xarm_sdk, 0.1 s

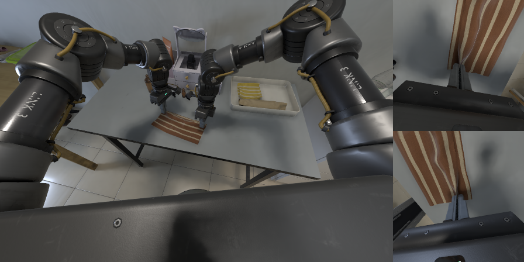R 483 -68 28, -15 8 -99, 86 -48 -17, 2. L 591 125 28, -15 8 -99, -86 48 17, 3. Base. Head -5 58. Camera 119 -6 555, 53 -5 -85, -9 -100 0
right.set_servo_cartesian([482.8, -67.9, 28.1, -170.2, 0.2, 61.0])
right.set_gripper_position(19)
left.set_servo_cartesian([590.9, 125.0, 27.9, 170.1, -0.1, -119.4])
left.set_gripper_position(20)
base.move(0.0, 0.0, 0.0)
head.move(-5.1, 57.9)

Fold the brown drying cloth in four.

right.set_servo_cartesian([484.0, -68.9, 26.9, -170.1, 0.1, 61.0])
right.set_gripper_position(0)
left.set_servo_cartesian([592.2, 124.9, 26.6, 170.1, -0.1, -119.3])
left.set_gripper_position(0)
head.move(-5.2, 57.9)
